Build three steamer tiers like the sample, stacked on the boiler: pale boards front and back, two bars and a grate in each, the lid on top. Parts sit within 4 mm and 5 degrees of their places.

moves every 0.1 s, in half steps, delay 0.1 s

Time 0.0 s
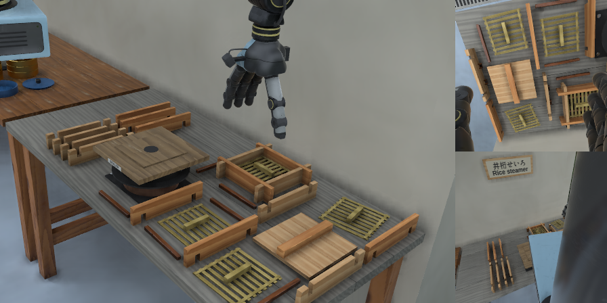C528 R521619527500600499452500588152t500408676i530590678m500590678r470590678e469450503

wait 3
Re496502499
R500498500
Re491504497
Re489506496
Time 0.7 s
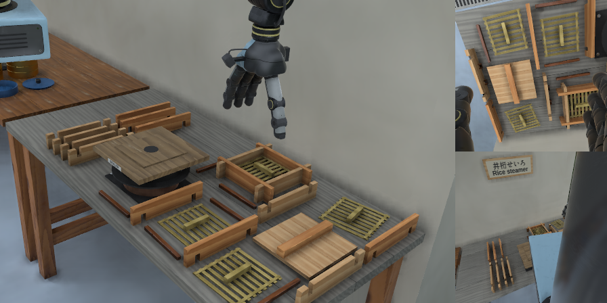C528 R521618527500600499452500588152t500408676i530590678m500590678r470590678e468450503

Re487508495
Re485508495
Re485510495
Re483512494
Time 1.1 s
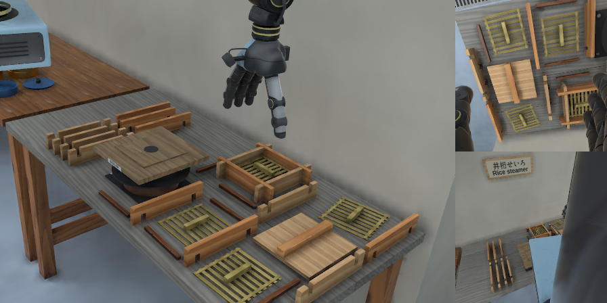C528 R521618527500600499452500588152t500408676i530590678m500590678r470590678e466451502

Re480512495
Re479514495
Re477516494
Re477516494
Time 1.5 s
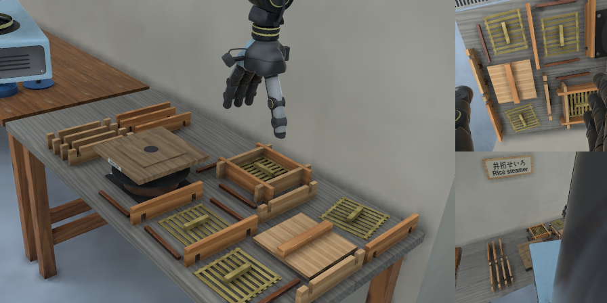C528 R521619527500600499452500588152t500408676i530590678m500590678r470590678e462454501

R500498500e475518493
Re475520493
Re472522494
Re472522494
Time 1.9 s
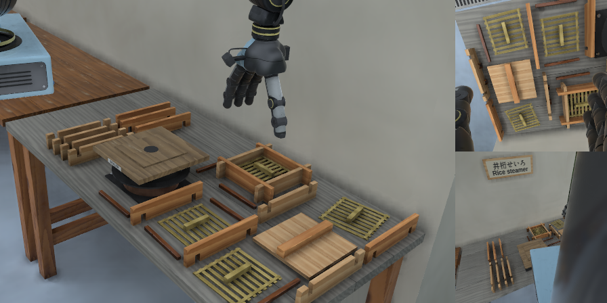C528 R521618527500600499452501588152t500408676i530590678m500590678r470590678e457457500

Re472524494
Re472524494
Re472524496
Re473526497
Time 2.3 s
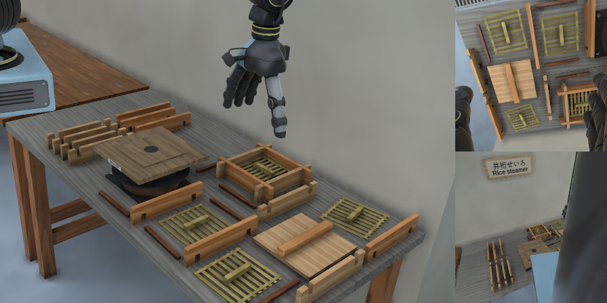C528 R521618527500600499452501588152t500408676i530590678m500590678r470590678e451462499

Re473526497
Re473526497
Re475526500
Re475526500
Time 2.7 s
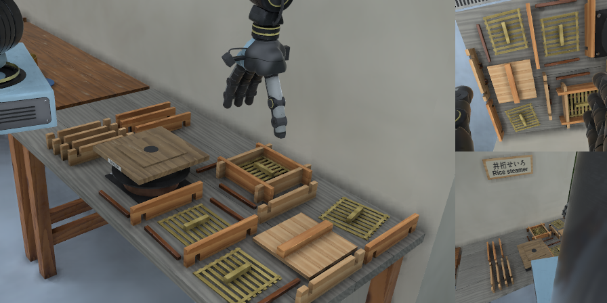C528 R521618527500600499452501588152t500408676i530590678m500590678r470590678e445467499

Re475528500
Re475530500
Re475530500
Re475530500
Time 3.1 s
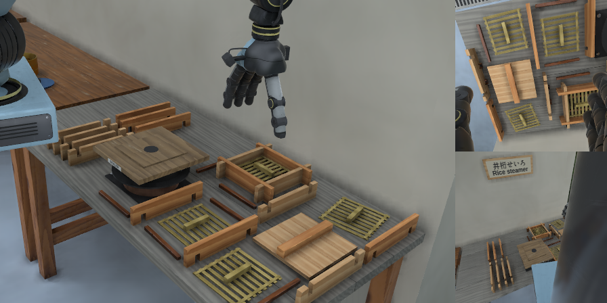C528 R521618527500600499452501588152t500408676i530590678m500590678r470590678e440473499

R502500501e476530502
Re476532502
Re476532502
Re477532500
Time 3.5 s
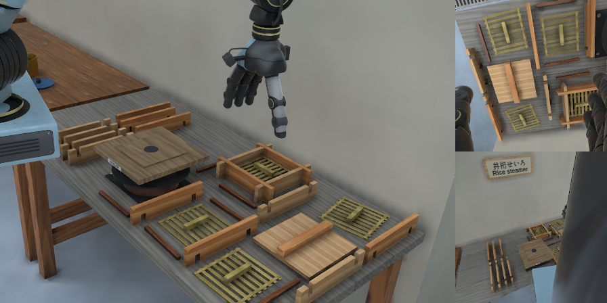C528 R521618527500600499452501588152t500408676i530590678m500590678r470590678e434479499

Re477532500
Re476534502
Re478534503
Re478534503
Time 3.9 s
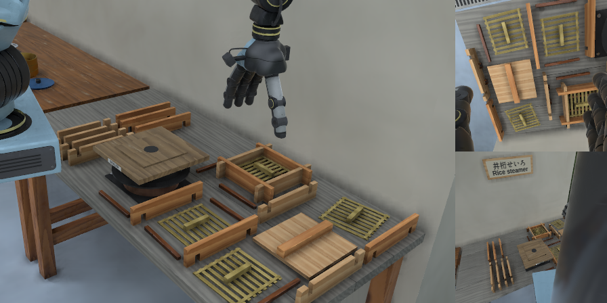C528 R521618527500600499452501588152t500408676i530590678m500590678r470590678e429485499

R500500500e480532502
Re484528503
Re487524502
Re489520502
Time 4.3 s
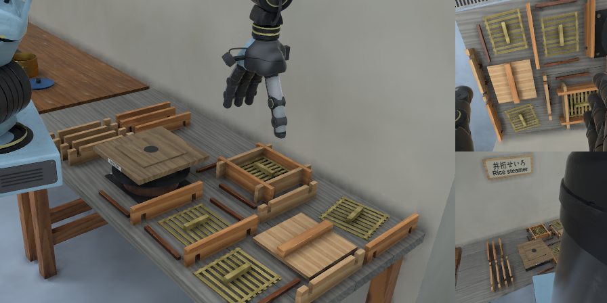C528 R521618527500600499452501588152t500408676i530590678m500590678r470590678e425492500

R500502500e491518501
R500502500e493516502
Re494516500
hold
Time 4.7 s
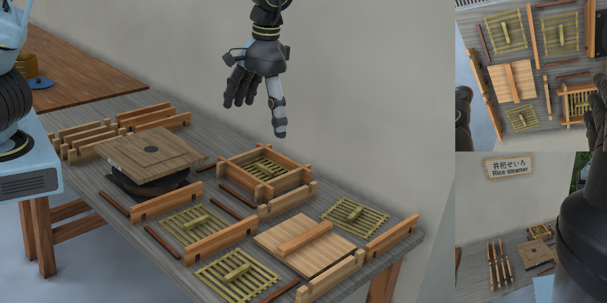C528 R521618527500600499452501588152t500408676i530590678m500590678r470590678e423495500

Re496510501
hold
hold
hold
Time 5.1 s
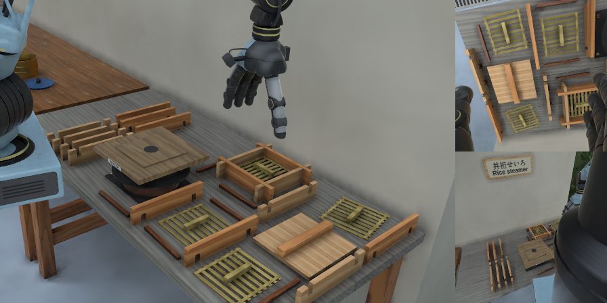C528 R521619527500600499452500588152t500408676i530590678m500590678r470590678e422498500

hold
hold
B493500497
B481500492
B470500487
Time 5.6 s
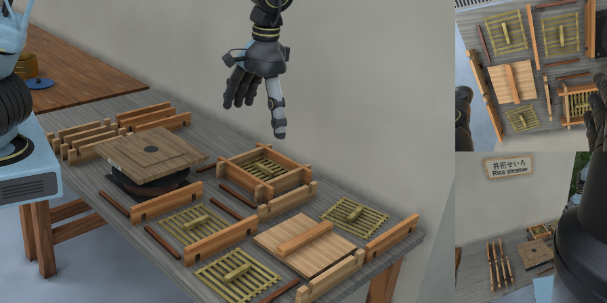C528 R520619526499600499453501588152t500408676i530590678m500590678r470590678e421498500

B470500486
B481500490
hold
hold
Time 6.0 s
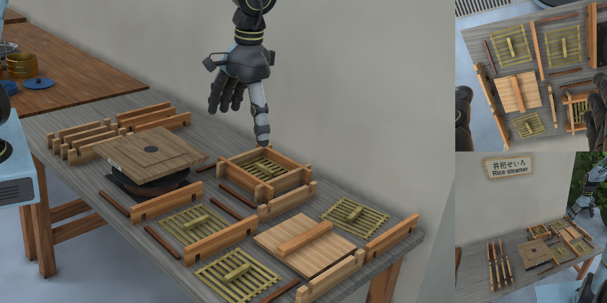C528 R511618516500600499455500590152t500408676i530590678m500590678r470590678e412497493

hold
hold
hold
hold
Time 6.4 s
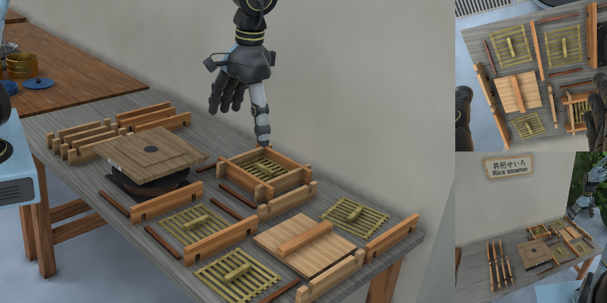C528 R512618516500600499455500590152t500408676i530590678m500590678r470590678e412498493

hold
R505500498500506500500
R514500496500516500500t500504500i500496500m500496500r500496500
R532500492502538501500t500507500i500493500m500493500r500493500
R549500488502558501500t500510500i500490500m500490500r500490500
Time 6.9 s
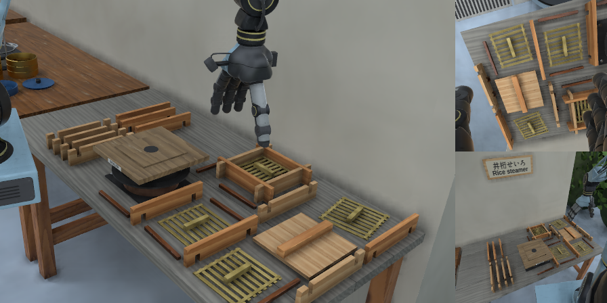C528 R513618516500600499460501592152t500408676i530589678m500589678r470589678e413498493

R558502485502572501500t500510499i500490499m500490499r500490499
R564502482502576501500t500509499i500489499m500489499r500489499
R564500482503578499500t500508500i500489500m500489500r500489500
R566502481503578499500t500507500i500489500m500489500r500489500
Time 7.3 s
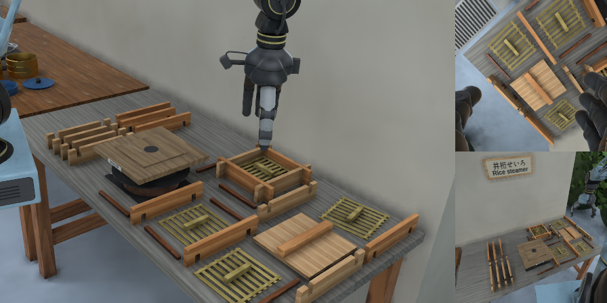C528 R524618513499600501506499600132t500420676i530576678m500576678r470576678e421502493

R565504483503578497500t500507500i500489500m500489500r500489500
R565512483501578496500t500507500i500489500m500489500r500489500
R564538482501578496500t500507499i500489500m500489500r500489500
R563566484501578496500t500508499i500489500m500489500r500489500
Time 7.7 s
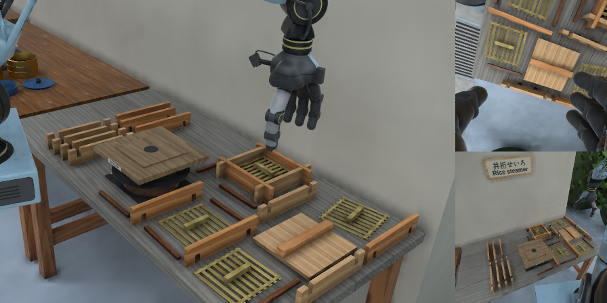C528 R538619509502600502558497581111t500428676i530563678m500563678r470563678e431506495

R564594482501580496500t500509499i500488500m500488500r500488500
R564606482501580496500t500510500i500488500m500488500r500488500
R564612482499578496500t500510500i500488500m500488500r500488500
R564612482500578494500t500511500i500488500m500488500r500488500
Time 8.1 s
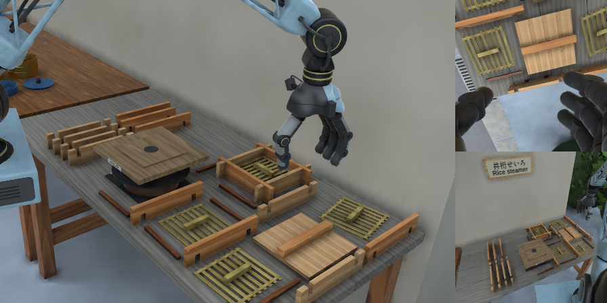C528 R551636506504600501593496537088t500437676i530549678m500549678r470549678e445516499

R564612482500578494500t500511500i500488500m500488500r500488500
R564612482498578495500t500510500i500488500m500488500r500488500
R565614483498578495500t500511500i500488500m500488500r500488500
R565614485498578495500t500511500i500488500m500488500r500488500
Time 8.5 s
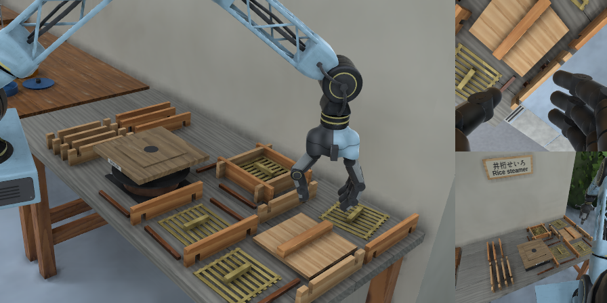C528 R564659502506600498598494482063t500449676i530535678m500535678r470535678e461531505

R561608483498574493500t500512500i500495500m500495500r500495500
R554598485498568495500t500512500i500495500m500495500r500495500
R539570491498548495500t500512500i500498500m500498500r500498500
R524540493497528497500t500512500
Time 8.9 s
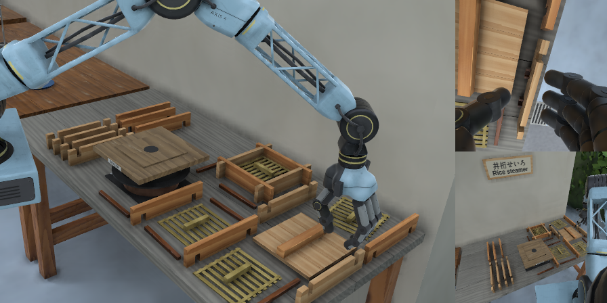C528 R577680498506600493575491435041t500461676i530526678m500526678r470526678e475551513

R508514496t500502500i500498500m500498500r500498500
Rt500507498i500495499m500495499r500495499
R498500499501500498500t500502500i500499500m500499500r500499500
R500500500t500501500
